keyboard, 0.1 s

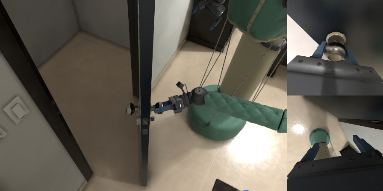R 292 711 982, -20 95 25, -67 -32 67, 110. L 60 917 591, -96 18 -21, -4 67 74, 58. Camera 1979, 0 81 59, 100 0 0

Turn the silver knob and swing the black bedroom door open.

L> d23 w3 i3 q2 x10
